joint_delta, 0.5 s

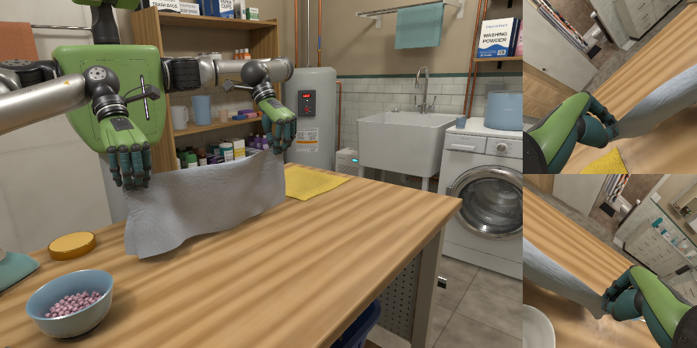R joints 72 35 -72 125 45 -97 76, 477 -69 180, 1 0 -100, 100 7 1, 0, tips 15 35 125, 21 49 125, 4 50 125, -12 47 122, -27 49 110. L joints 91 78 -93 133 56 -71 65, 453 297 180, 0 0 -100, -100 -6 0, 0, tips 16 -35 124, 21 -50 125, 6 -50 125, -13 -47 122, -28 -49 109. Camera 1137 -223 390, -79 54 -31, 57 82 -4

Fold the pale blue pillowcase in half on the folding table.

R500495504472502512480500t505538481i497480490m501490495r500500500l500500500 L494483508470509505486500t504465482i497521490m499509494r500500500l500500500
